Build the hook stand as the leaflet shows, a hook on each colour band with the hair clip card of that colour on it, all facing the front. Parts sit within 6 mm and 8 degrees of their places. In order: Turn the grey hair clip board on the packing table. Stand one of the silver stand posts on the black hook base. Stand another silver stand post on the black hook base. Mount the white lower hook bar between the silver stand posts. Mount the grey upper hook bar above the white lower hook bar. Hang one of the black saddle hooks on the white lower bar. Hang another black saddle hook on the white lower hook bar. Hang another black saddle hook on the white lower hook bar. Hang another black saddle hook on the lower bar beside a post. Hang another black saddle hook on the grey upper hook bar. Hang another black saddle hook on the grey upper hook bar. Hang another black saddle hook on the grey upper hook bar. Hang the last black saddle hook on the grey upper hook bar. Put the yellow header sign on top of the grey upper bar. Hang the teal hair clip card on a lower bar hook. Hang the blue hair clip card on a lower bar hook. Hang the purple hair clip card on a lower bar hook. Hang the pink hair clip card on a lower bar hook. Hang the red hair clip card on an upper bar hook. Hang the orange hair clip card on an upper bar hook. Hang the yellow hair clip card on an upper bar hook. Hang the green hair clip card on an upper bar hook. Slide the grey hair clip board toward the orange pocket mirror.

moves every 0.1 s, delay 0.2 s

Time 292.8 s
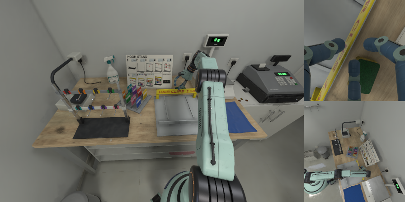C545 R553639429459591497495501600030t500477646i520511647m480511646e560568346

R502520499
R502516499501500501500
R501511500
R500505500
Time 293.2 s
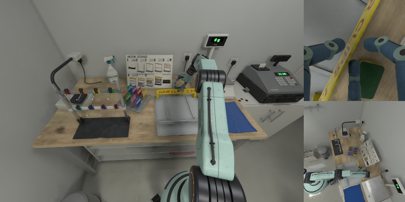C545 R553645428459591497495501600030t500477646i520511647m480511646e561569347

hold
hold
hold
Rt500505500i495498499m503498500
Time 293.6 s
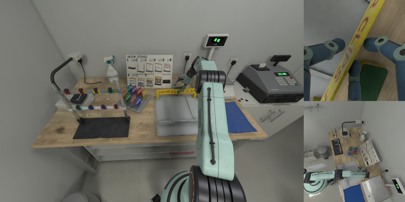C545 R554648428458591498495500600030t500477646i520511647m480511646e561570347

Ri495498499
Rt500505500i495498500m503498500
Rt500505500i496498500m504498500
Rt500505500i497498500
Rt500505500i496497500m504498500
